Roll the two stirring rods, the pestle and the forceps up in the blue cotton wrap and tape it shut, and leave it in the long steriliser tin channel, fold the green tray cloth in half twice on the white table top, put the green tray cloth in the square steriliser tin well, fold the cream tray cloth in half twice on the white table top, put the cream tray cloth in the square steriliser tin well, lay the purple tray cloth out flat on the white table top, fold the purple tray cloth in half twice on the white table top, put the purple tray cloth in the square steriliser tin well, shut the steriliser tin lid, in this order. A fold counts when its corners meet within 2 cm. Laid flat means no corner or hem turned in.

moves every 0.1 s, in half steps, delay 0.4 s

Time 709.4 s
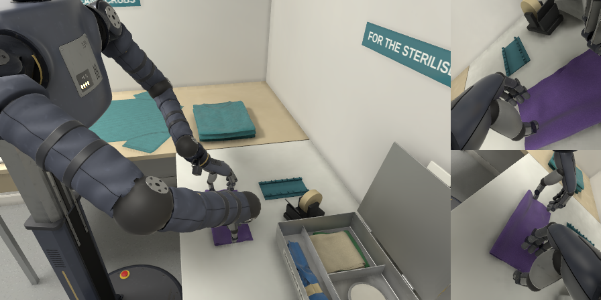C534 R501678407500600496483504598042t515518624i521575625m504575625r487576621l472578609e465583339 L493678455502600500402502480041t515481625i521425625m504425626r487424622l472422609e434607521

R500516500 L500516500
L500508500
hold
hold
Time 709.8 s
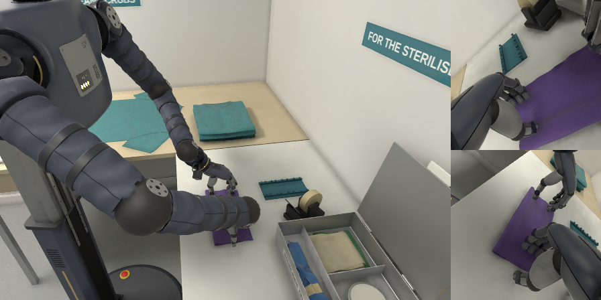C534 R501682407500600496483504598042t515518624i521575625m504575625r487576621l472578609e464586341 L493682455502600500402502480041t515481625i521425625m504425626r487424622l472422609e434608519

hold
R488502497500510500500e500490484 L502504502502508500500t501500499
R476502496500520500500 L506504503500518500500
R469500495500522500500 L508504503500524500500
R470500497500522500500 L508504503500524500500t501500500m500499500
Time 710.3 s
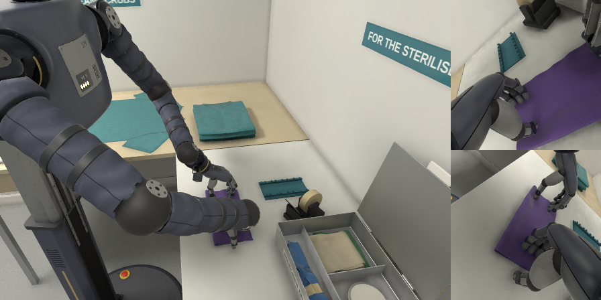C534 R501684407500600496482504598042t515518624i521575625m504575625r487576621l472578609e463587343 L493684455502600500402502480042t514482625i521425625m504425625r488424622l472422609e433609519

R470502499500524500500i500501500 L508504501500522500500
R470502501500524500500 L508504501500522500500m500498500
R470500501498522500500 L510504501500524500500i500499500e518482514
R472502501498522500500e525462505 L508504501500524500500t500499500
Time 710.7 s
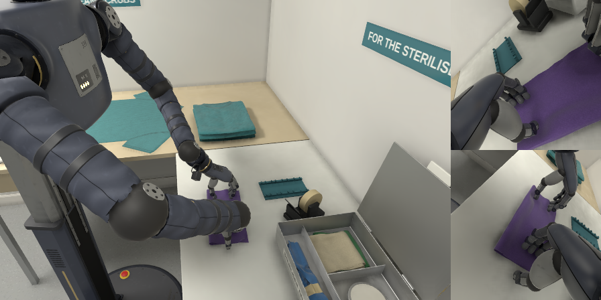C534 R497684406500600496494504600042t515518624i521575625m504575625r487576621l472578609e463585337 L494684455502600500400502491042t515482624i521425625m504425625r488424622l472422609e435607521

R478502502500520500500e523468512 L508504501500520500500t500498501
R477500506502514502500e506490501 L506504501500516500500r500503500l500502500
R477500508502512502500e471530473 L506504499500514500500t499495500i500502500m500501500r500505500l500505500
R478500504500516502500e439560452 L506504497500516500500t500491499i500504500m500502500r500505500
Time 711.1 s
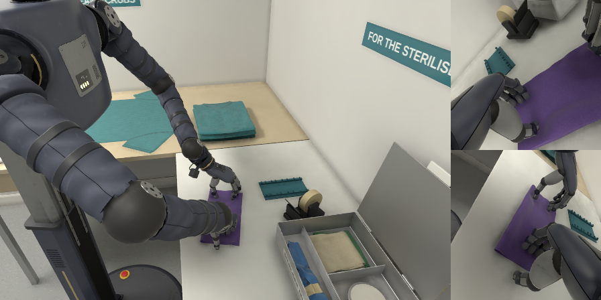C534 R490684406500600496512504599042t515518624i521575625m504575625r487576621l472578609e464579334 L496684455502600500400502508043t516483624i521425625m504425625r488424622l472422609e438604524

R476500500498522500500e427566453 L506504497500520500500t500493499l500504500
R474500503498524498500e430558467 L508504497500522500500m500502500r500503500l500503500
R474500505500522498500e435550477 L508504497500522500500t500499500m500502500r500503500l500503500
R475502509500522500500 L508504495500524500500r500503500
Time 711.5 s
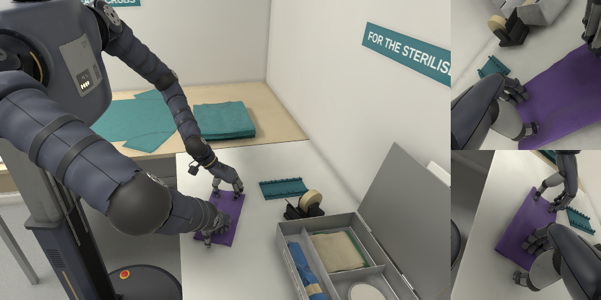C534 R485684408499600497524503597042t515518624i521576625m504575625r487576621l472578609e464578332 L497684455501600500402501521043t516482625i521425625m504424625r488426622l472424609e440601526

R475502511500522500500 L507504493500524500500t499501500l501502500
R475500509500522498500 L507504493500522500500r500502500
R473500509500522498500 L505504491500522500500
R473502511500522500500 L505504491500524500500l500501500
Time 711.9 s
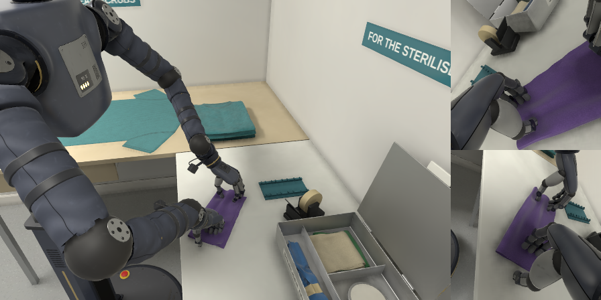C534 R479684408498600496540504592042t515518624i521576625m504575625r487576621l472578609e449591324 L499684453501600500407501536033t516476624i521429625m504428625r488431621l472429609e443598527

R475502513500522500500 L505504491500524500500
R475500515500522500500 L505504489500522500500
R475500515500522500500 L505504487498522500500t500500501
R477500514500524500500 L503504488498524500500
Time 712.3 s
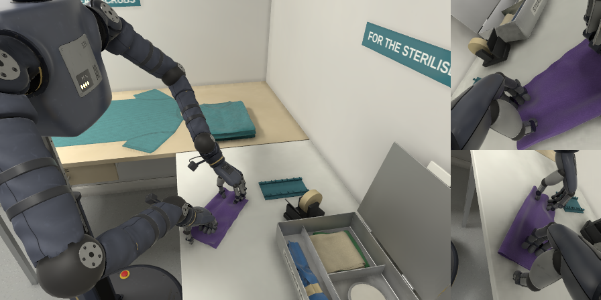C534 R473684410498600497555504584042t515518624i521576625m504575625r487576621l472578609e437600323 L500684452501600500415501552033t515477624i521429625m504428625r488433621l473431609e448595527

R477502514498524498500 L503504488500524500500
R478500516498522498500 L503504488500524502500
R478500516500522500500 L503506488500524502500m500501500
R480502518500522500500 L503506486500522500500
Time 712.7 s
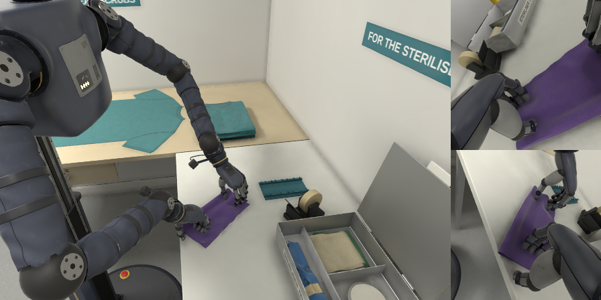C534 R467684413497600498568504573042t515518624i521576625m504575625r487576621l472578609e427607325 L501684449501600499425502566034t514478624i521429625m504428625r488434621l473432609e453592526

R480502518500522500500e472520525 L501504486500522500500i500501500r500501500l500501500
R480500518500522500500 L500504484498524500500
R482500518500522500500 L501506486498524500500
R484500520500522500500 L499506486500522500500
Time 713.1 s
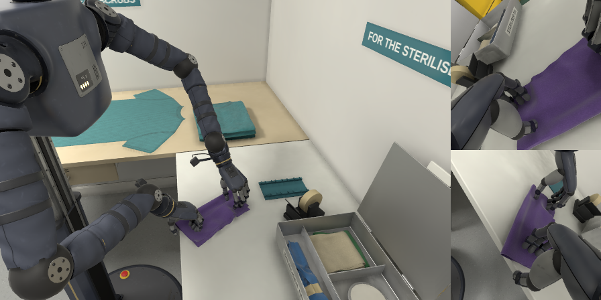C534 R462684417497600498580504559042t515518624i521576625m504575625r487576621l472578609e418612330 L502684447501600499438501579036t514479625i521429625m504428625r488434621l473432609e461586523

R484502520498522500500 L498504484500522500500
R484502520498522500500 L498504482498524500500
R484500520500522500500 L496506484498524500500
R486500520500522500500 L496506484500524500500
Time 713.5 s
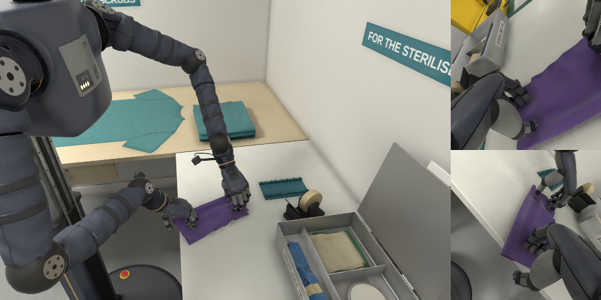C534 R458684421497600498589504545042t515518624i521576625m504575625r487576621l472578609e412617336 L502684443501600499453501588035t514479625i521430625m504429625r488435621l473432609e469580517

R488502519500522500500 L494506484500522502500
R491500515500516500500 L497506488500516502500
hold
L498504498
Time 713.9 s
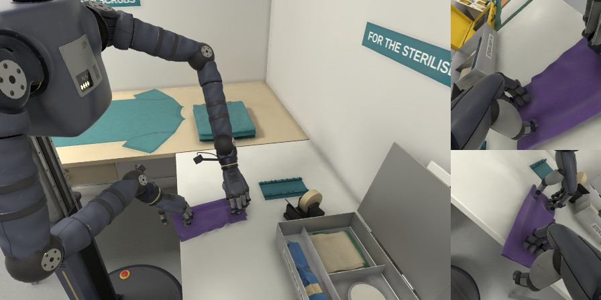C534 R454684426496600499596504528042t515518624i521576625m504575625r487576621l472578609e405620344 L502684440501600498469502595035t514479625i521430625m504429625r488435621l473432609e477574508

L498504498498500500500t501497499
hold
hold
Ri500499500 Lt501499500
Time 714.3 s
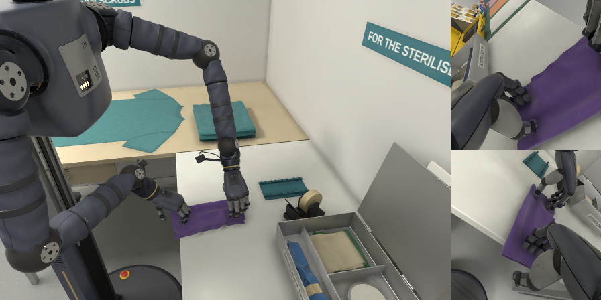C534 R452684428496600499598504517042t515518624i521576625m504575625r487576621l472578609e401622349 L501684438500600499480501598035t514479625i521430625m504429625r488435621l473432609e481570501

L498504500
Lt501501500i500499500r500498500l500499500
Lt501503501i500496501m500497501r500494500l500494500
Lt501506501i500494501m500494501r500489500l500489500
Li500494500r500490500l500490500
Lt501506500i500494500m500495500
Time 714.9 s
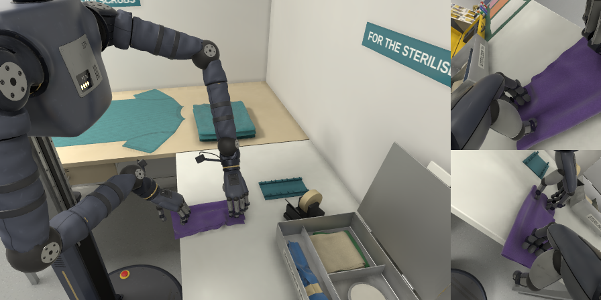C534 R452684428496600499598504517042t515518624i521575625m504575625r487576621l472578609e401622349 L501684438501600499480501598032t514477624i521430625m504429625r488435621l473432609e481570501

Lt501506500m500496500
hold
Lt501505500i500499500
hold
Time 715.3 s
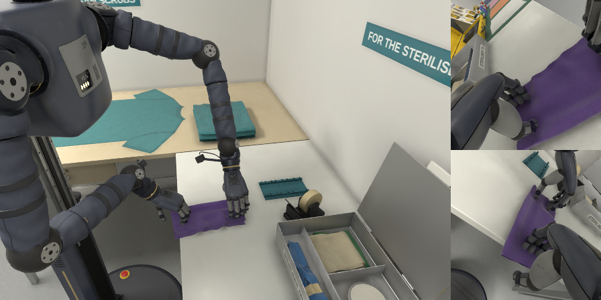C534 R452684428496600499598504517042t515518624i521575625m504575625r487576621l472578609e401622349 L501684437501600498480502598039t515480624i521426626m504425625r488425622l472423610e481570501

Lt501505500
Li501499500
Lm500499500
Lt500505501
hold
Rt500499500i500502500m500502500r500502500l500502500
R500498500500500498500t500496500i500504500m500504500r500504500l500504500
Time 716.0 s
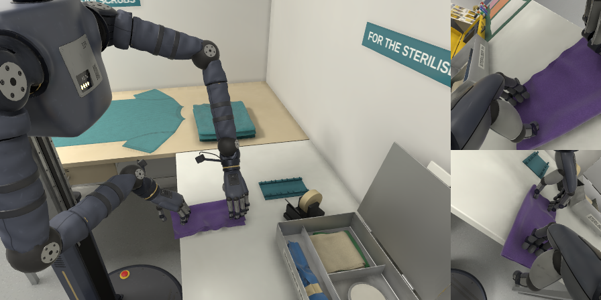C534 R452684428496600499598504517042t515518624i521575625m504575625r487576621l472578609e401622349 L501684437501600498480502598046t515483624i521423625m504422625r488423621l472421609e481570501

R500492498501498494500 Lt501500500i500501500r500504500l500504500
R500494498503498490500 Lt500494499i499503500m500501500r500505500
R500502496503496486500 Lt501491499i499505500m500502500
R499506494502496484500e496496484 Ll500502500
R499506494504496483500 Lm500502500r500502500l500502500
R500504496504494483500 Lt500499500m500502500r500503500l500503500
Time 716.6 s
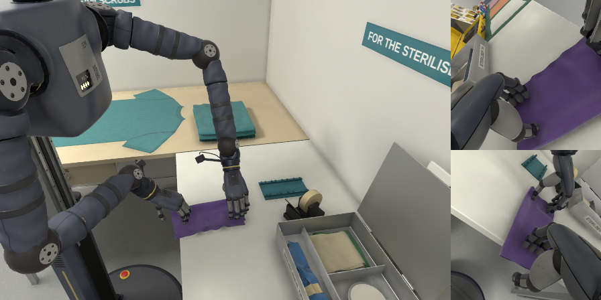C534 R453683428499600500598501518049t515515624i521578625m504579625r487579621l472582609e401622349 L501684437500600499480501598046t515484624i522423625m504422625r488424622l472423609e481570501

R497504494504494483500 Lm500502500r500503500l500503500
R500504496504496483500 Lt499501500l500503500
R500506496504496483500 Lr500502500
R499508494504496483500 Lt500502501
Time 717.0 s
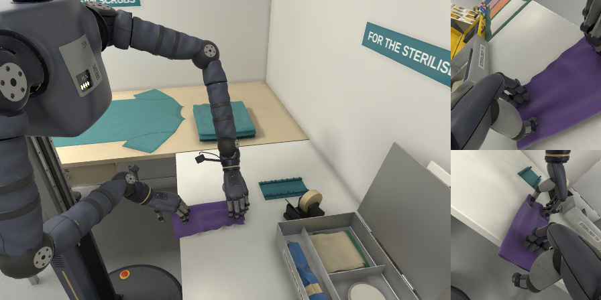C534 R453684427512599502597488521050t515514624i521579625m504579625r487580621l472582609e399621345 L501684437500600498480502598036t516476623i521427625m504424625r488428621l472426609e481570501

R497506494504496483500
R498506496504496481500
R500506498504496481500 Lm500501500l500501500
R500506498504498483500 Lr500501500
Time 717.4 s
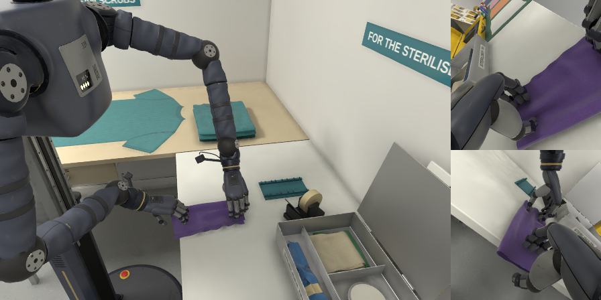C534 R453685426524597506594475524050t515514624i521579625m504579625r487580621l472582609e397620343 L501684437500600498480502598035t515477623i521427625m504426625r488431621l472429609e481570501

R498506500506500483500
R498506500506500483500
R498508500504500483500
R498508500504500483500
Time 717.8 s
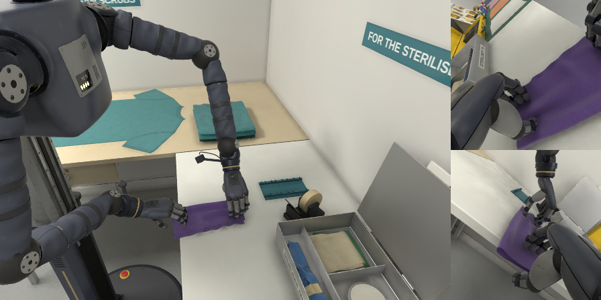C534 R453686426537592510589462526050t515514624i521579625m504579625r487580621l472582609e395620342 L501684437500600498480502598035t515477624i521427625m504426625r488432621l472430609e481570501

R498506500506500483500
R498506498506500481500
R498508498504500481500
R508506503503500488500
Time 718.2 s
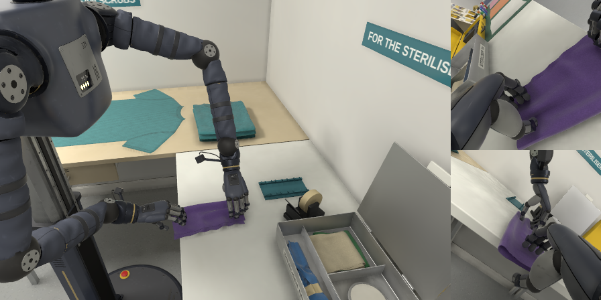C534 R453687426548586513583450524050t515514624i521579625m504579625r487580621l472582609e394620343 L501684437500600498480502598035t515477624i521427625m504427625r488433621l472430609e481570501

R521504508503500492500
R527502507 Li500501500
R525502505
R517502504
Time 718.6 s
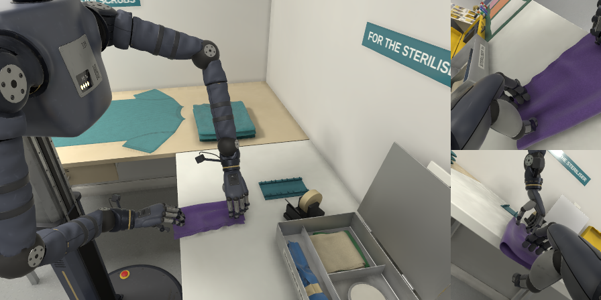C534 R453688426560579517575438522050t515514624i521579625m504579625r487580621l472582609e395621345 L501684437500600498480502598035t515477624i521427625m504427625r488433621l472430609e481570501

Ll500501500
hold
Lt500501500m500501500
Rt500503500i500498500m500498500r500498500l500499500
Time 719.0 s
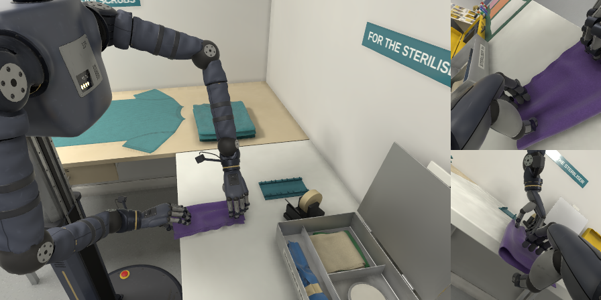C534 R458689427562577518574436522050t515514624i521579625m504579625r487580621l472582609e398622348 L501684437500600498480502598034t515477624i521428625m504427625r488433621l472430609e481570501

R498496500t500511500i500490500m500490500r500490500l500491500
R496492498t500513500i500488500m500488500r500488500l500489500
R496490498t500512500i500488500m500488500r500488500l500489500
R496488498t500503500i500498500m500499500r500494500
R496488500t500499500i500499500m500499500l500497500
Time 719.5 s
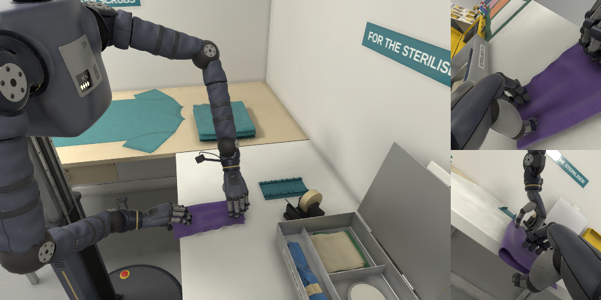C534 R459689427562577517574436522049t515515624i521579625m504579625r487579621l472582609e398622348 L501684437500600498480502598034t515476624i521428625m504427625r488433621l472431609e481570501

R496488500t500500499i500498500m500499500r500496500l500494500
R496488498t501506498i500495499m500496499r500495500l500494500
R498490498t500501500i500499500m500499500r500499500l500499500
R498488500t500503500i500499500r500498500l500498500
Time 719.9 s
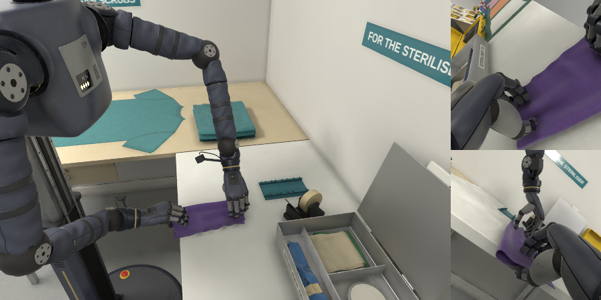C534 R458686427562577517574436522023t515528624i521566626m504567625r487566622l472569609e397621347 L501684437500600498480502598034t515477624i521428625m504427625r488433621l472431609e481570501

R498488500t500499501i500501500m500499500r500503500l500503500
R500490500t500502500i500498500r500497500l500497500
R502490500t500499500i500501500m500499500r500499500l500499500
R504490500r500502500l500502500
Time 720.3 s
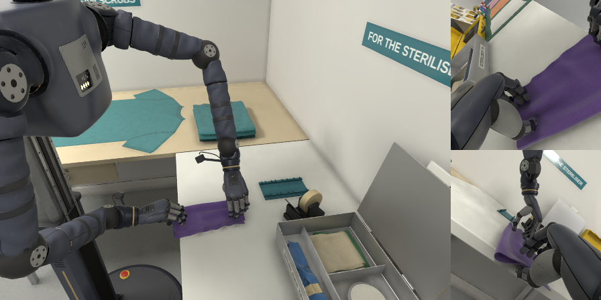C534 R457684427562577517574436522019t515530623i521563625m504565625r487562622l472564609e396621345 L501684437500600498480502598034t515476624i521428625m504427625r488433621l472431609e481570501

R508492501i500501500
R506496501
R504498502
hold
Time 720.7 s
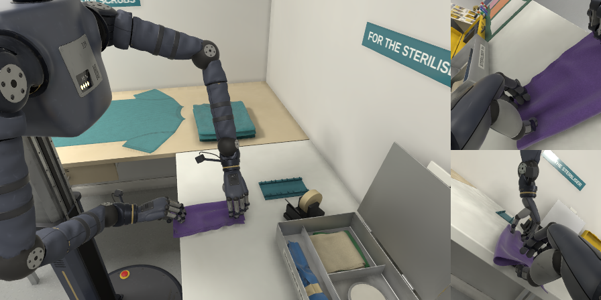C534 R457681427562577517574436522019t515530624i521563625m504565625r487561622l472563609e395620344 L501684437500600498480502598034t515476624i521428625m504427625r488433621l472431609e481570501

hold
Rt500501500i500499500m500499500r500498500l500497500
Rt500504500i500495500m500495500r500495500l500494500
hold
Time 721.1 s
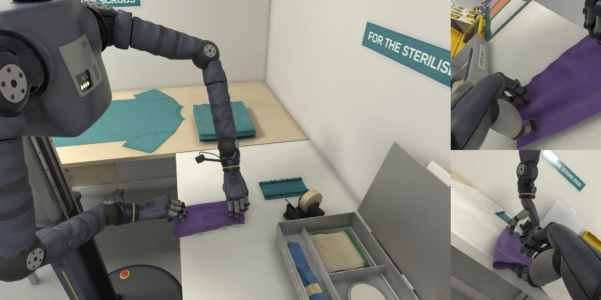C534 R458680427562577517574436522021t515529624i521564625m504565625r487565622l472567610e396620344 L501684437500600498480502598034t515476624i521428625m504427625r488433621l472431609e481570501

Ri500495500m500495500r500495500l500494500
Rt500503500i500495500m500495500r500495500l500494500
Rt500503500i500495500m500495500r500495500l500494500
Rt500503500i500495500m500495500r501494500l500494500
Rt500503500i500495500m500495500r501494500l500494500
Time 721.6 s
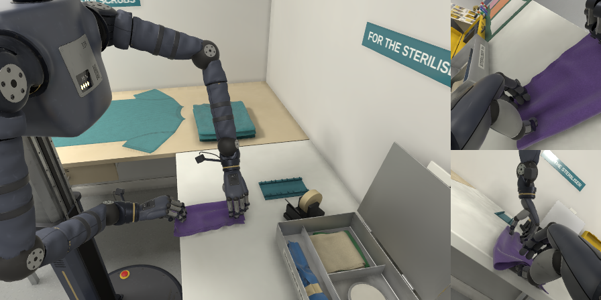C534 R458680427562577517574436522013t515532624i521560625m504560625r487560622l472561610e396620344 L501684437500600498480502598034t515476624i521428625m504427625r488433621l472431609e481570501

Rt500503501i500495500m500495500r500494500l501494500
Rt500504500i500494499m500495500r500494500
Rt500505500i500494499m500495500
Rt500507499m500495499
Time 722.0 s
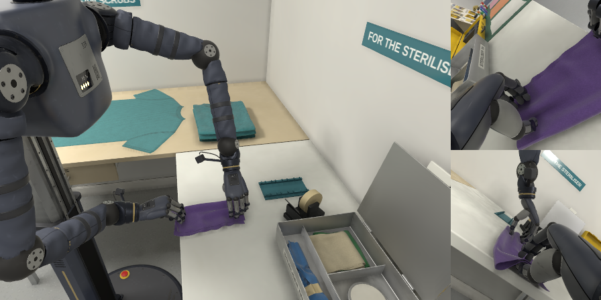C534 R458680427562577517574436522004t515535624i521555626m504555625r487554622l472554610e396620344 L501684437500600498480502598034t515476624i521428625m504427625r488433621l472431609e481570501

Rt500506499i500496499m500498499
Rt501512497i499494498m500496498
Rt501514496i499493498m501496498
R500502500
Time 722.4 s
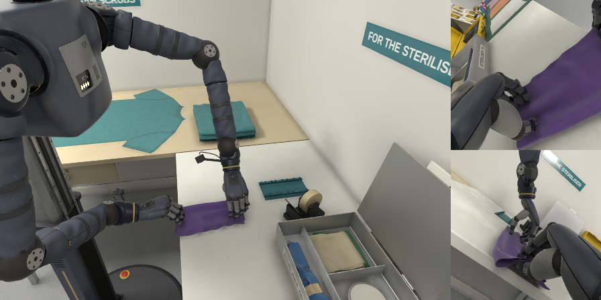C534 R458680427562577517574436522000t515536625i521551626m504550626r488547622l473549610e396620344 L501684437500600498480502598034t515476624i521428625m504427625r488433621l472431609e481570501

Rm501495498
Rt501514496i499492497
hold
hold
R500502500
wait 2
R502498502 L498490502
R504496502 L498476502
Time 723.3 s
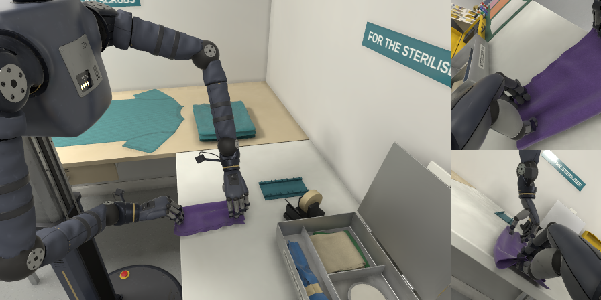C534 R458680427562577517574436522000t515536626i521551626m504550627r488547622l473549610e396620344 L501684437500600498480502598034t515476624i521428625m504427625r488433621l472431609e481570501

R504492502 L500462504500498500500t500505500i500496500m500497500r500491500l500491500
R504488500 L495458511500494500500t500506500i500495500m500496500l500489500
R504484500500502502500 L491466525500486500500r500492500
R506480501 L486480540500478502500
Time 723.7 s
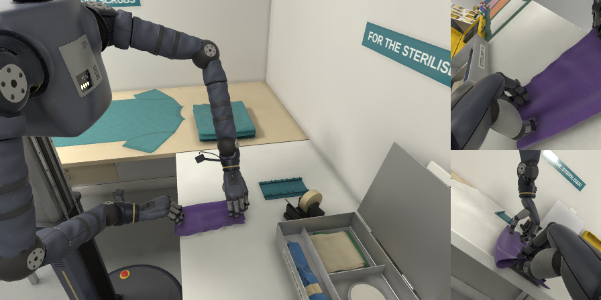C534 R458680427562577517574436522000t515536626i521551626m504550627r488547622l473549610e396620344 L501683438500600499480501598034t515477624i521428625m504428625r488433621l472431609e481570502

R509476505498502502500 L483486546500476502500
R509476505 L483488546500476500500r500499500
R508478503500500502500 L485488546500476500500
R508478501500500502500 L485488546500476500500
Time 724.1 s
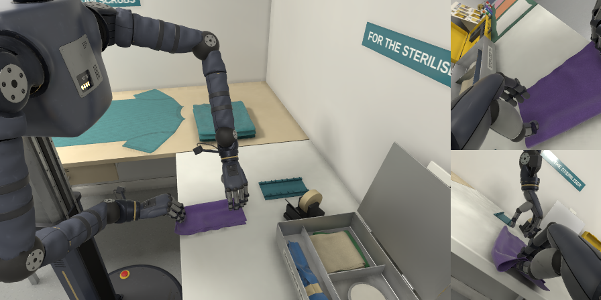C534 R459678427561577517574437521000t515536626i521551626m504550627r488547622l473549610e396620343 L500675440501600499474501597043t515482624i521424625m504424625r488424621l472421610e479565510

R508478501500502502500 L485488546500476500500
R506478501500502502500 L485488546502476500500
R506478503498502502500 L485488546502474500500e448506544
R508478501 L485488546500474500500e450502539
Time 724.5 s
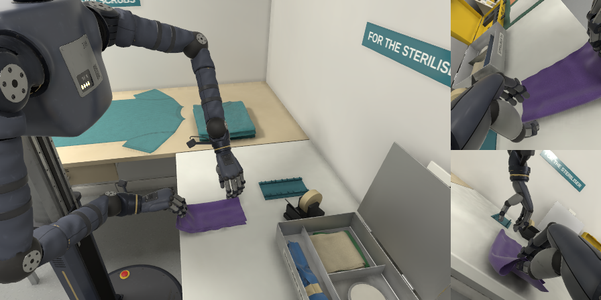C534 R461673428560578516576438521000t515536626i521551626m504550627r488547622l473549610e395620342 L496672451500600499457501590045t515483624i521423625m504424625r488423621l472420609e468569527

R508478501500502502500 L485488546500476500500e450500537
R508478501500502504500 L483488546500476502500e449498535
R510474503 L482488544500476500500
R510470503498500502500 L480490540502478500500
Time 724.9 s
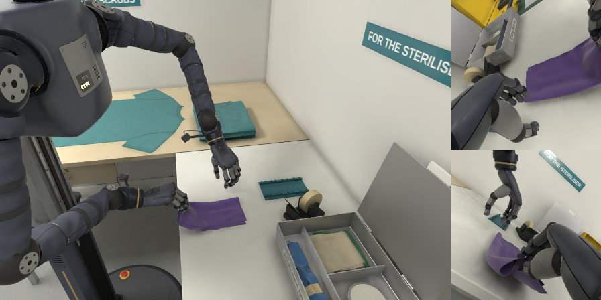C534 R462668428559580515577439520000t515536626i521551626m504550627r488547622l473549610e395619341 L493670461500600500440500580045t515483624i521423625m504424625r488423621l472420609e456572539

R512466503498500504500e510500497 L475492535502482500500
R514462503499502506500e512500499 L473494531500482500500
R516458502499502506500 L471496529500484500500
R517456504498502504500 L471496527500484500500
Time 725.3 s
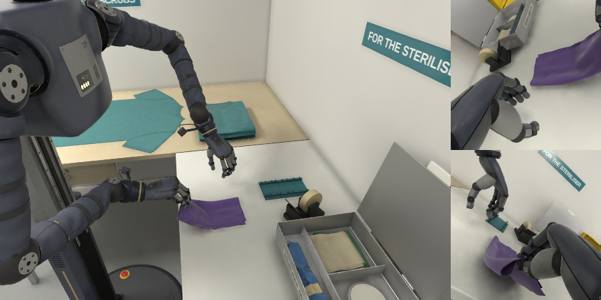C534 R464663429557581514578441520000t515536626i521551626m504550627r488547622l473549610e395619341 L490667471500600500426500567045t515483624i521423625m504424625r488423621l472420609e444572547

R517456504498500504500 L469496527500484500500
R517458504499500506500 L469496527500484500500
R516458502499502506500 L471496527500484500500
R516458502498502504500 L471498527500484500500
